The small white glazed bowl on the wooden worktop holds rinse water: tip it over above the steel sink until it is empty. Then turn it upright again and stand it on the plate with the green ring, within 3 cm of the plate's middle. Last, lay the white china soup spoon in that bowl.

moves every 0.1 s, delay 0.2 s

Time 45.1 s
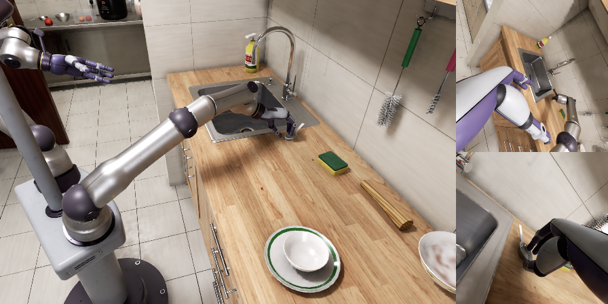C538 R568676509541591496590460515021t516533637i524570638m506570638r486571634 L398606499593517469479456413106t517512636i528385637m506384638r482384634

hold
Rt500502500i500496500m500497500r500498500
R500503500499501499500t500504500i499494500m500495500r500496500
R500504500i499494500m500495500r500496500
Rt500503501i499494500m500495500r500496500
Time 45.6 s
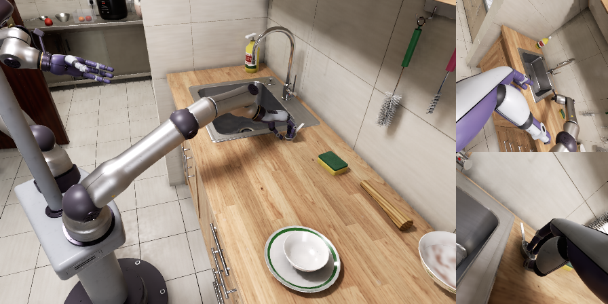C538 R568677509541591496590459514017t516535637i524568638m506569638r486570634 L398606499593517469479456413106t517512636i528385637m505384638r482384634

R500504500t500504500i499494499m500494499r500496500
R499505500500500501500t500504500i500498499m500494499r500496500
R499505500t500506499m500494499r500496500
Rt500505500m500494499r500495500
Rt500502500m500493499
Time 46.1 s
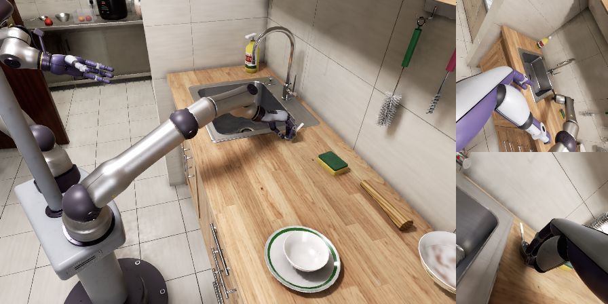C538 R568677509543590495590458514006t517541637i523562638m505566639r487564634 L398606499593517469479456413106t517512636i528385637m506384638r482384634

Rt500499500r500495500
R499504500i500501500m500492498
R499501500m500491498
R499497500
R498492500t501507498i500497499m500497498
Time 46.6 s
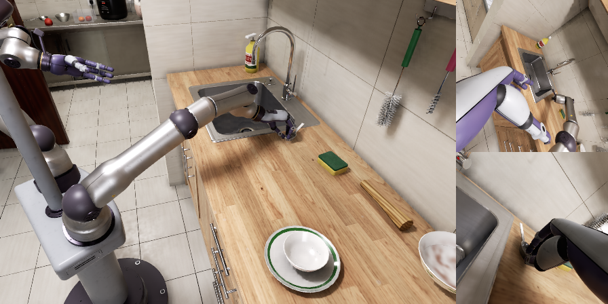C538 R568676509543590495590458514005t517541637i523563638m506564639r488557634 L398606499593517469479456413106t517512636i528385637m505384638r482384634

R498485499t501513496i499493498m500498498
R497482498t502517494i499491497m500498498
R497483498t499497501i500501501m500499501
R497486498t499498502i500498501m500498501
R498492498
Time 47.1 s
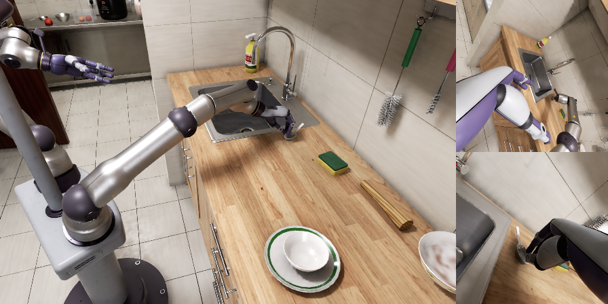C538 R567670509542591495590459514000t517549635i523560637m505558637r488557634 L398606499593517469479456413106t517512636i528385637m505384638r482384634

Rt500501501i500496500
Rt501504499i500497499m500498499
hold
hold
Ri500497499
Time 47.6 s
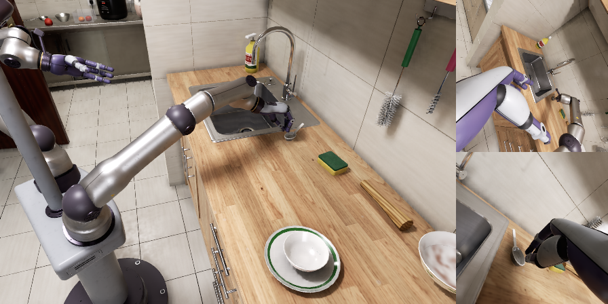C538 R566667508542591495590459514000t517547637i523559638m505556638r488557634 L398606499593517469479456413106t517512636i528385637m506384638r482384634

R500500501
R501501505499497500500t500499500i500501500m500503500r500504501
R502503509499494499500t500489500i501510500m500508500r499512501
R503507511498492499500t500483500i501508499m500513500r498517501
R503510512497490499500i501512500m500512500r499513500
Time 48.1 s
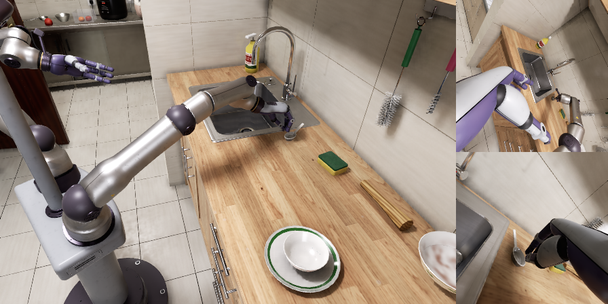C538 R567668510542591496590459517000t517546637i523560638m506557638r488559634 L398606499593517469479456413106t517512636i528385637m505384638r482384634

R503513511497489498500i501508500m500510500r499507499
R502513509497489498500m500506500
R502513504498492499500
R503511499499495499500t500499500
R505507494
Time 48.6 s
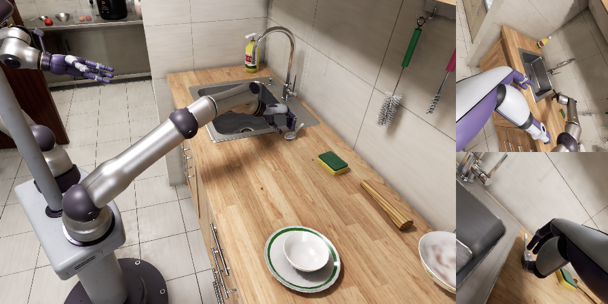C538 R568673516545589499584458535027t517530637i524573638m506573638r486574634 L398606499593517469479456413106t517512636i528385637m505384638r482384634

R507502490
R509500488
R509500488
R510500489
R510500490
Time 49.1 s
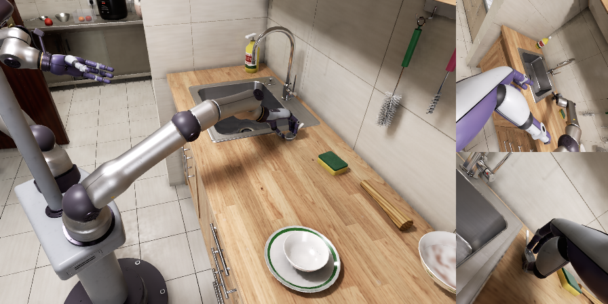C538 R572676511546589499582458538028t517529637i524574638m505574638r486574634 L398606499593517469479456413106t517512636i528385637m505384638r482384634

R510500491
R510500492
R508500494
R506500496
hold
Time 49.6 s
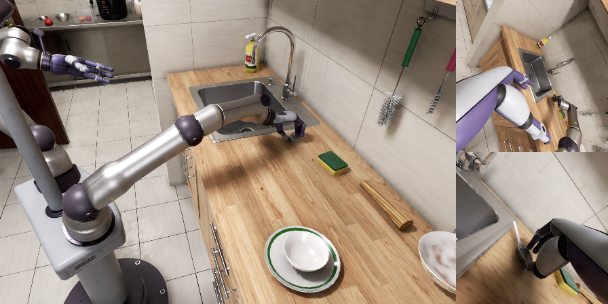C538 R577676506546589499583458538028t517529637i524574638m506574638r486574634 L398606499593517469479456413106t517512636i528385637m506384638r482384634

hold
R500500500
hold
Rt500503500i500498500m500497500r500497500
R496500501500501500500i500499500m500499500
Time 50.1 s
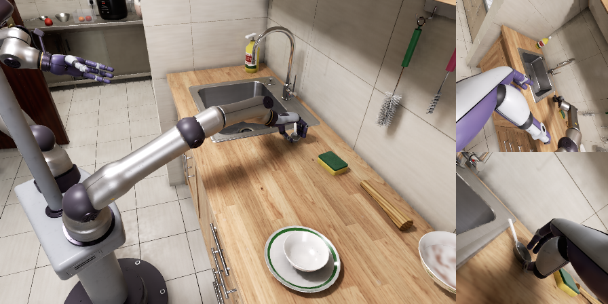C538 R578676505546589499582458538028t517529637i524574638m505574638r486574634 L398606499593517469479456413106t517512636i528385637m505384638r482384634

R493500503499503500500t500508498i500496499m500498499r500497500
R492500505499504500500t500501500i500499500m500499500
R493501505499504501500t500505499i500497500m500498500
R494501506499504501500t500498501i500500501
R497502506499503500500t500502500i500499500
